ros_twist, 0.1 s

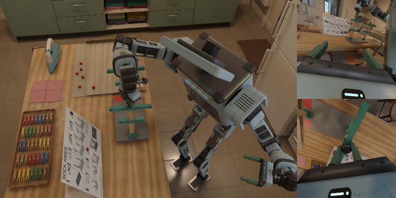R 479 -144 299, -2 -2 -100, -9 100 -2, 29. L 214 422 185, 56 -83 -1, -83 -56 0, 110. Base. Camera 967 618 1384, -41 -51 -76, -79 61 2

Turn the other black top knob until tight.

right_twist: {linear: {x: 0.000, y: 0.000, z: 0.000}, angular: {x: -0.03, y: -0.08, z: -2.15}}
right_gripper: {position: 0.000}
left_twist: {linear: {x: 0.000, y: 0.000, z: 0.000}, angular: {x: 0.00, y: 0.00, z: 0.00}}
left_gripper: {position: 0.110}
cmd_vel: {linear: {x: 0.000, y: 0.000}, angular: {z: 0.00}}
